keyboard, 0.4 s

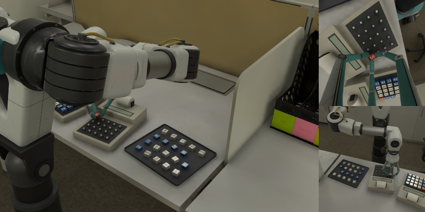R -223 768 1119, -3 100 -2, -100 -3 2, 20, tips 0 -16 199, 14 8 200, -15 9 199. Camera 821, 1 55 84, 100 -1 0

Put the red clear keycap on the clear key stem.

> f2 x15
